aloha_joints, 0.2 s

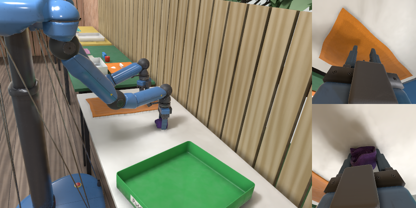R joints -19 32 62 1 -94 26, 595 -37 794, 0 1 -100, -13 -99 -1, 65. L joints 0 19 97 0 -112 -56, 554 216 871, 8 0 -100, -82 -56 -6, 40. Torso joints 653. Base. Camera 86 -1263 1557, 32 85 -43, 95 -32 7
[0.002, 0.340, 1.687, 0.000, -1.951, -0.973, 0.42, -0.329, 0.566, 1.080, 0.009, -1.643, 0.458, 0.69, 0.653, 0.000, 0.000, 0.000]

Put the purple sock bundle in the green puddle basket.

[0.001, 0.342, 1.684, 0.000, -1.951, -0.972, 0.42, -0.331, 0.569, 1.065, -0.002, -1.640, 0.459, 0.61, 0.652, 0.000, 0.000, 0.000]
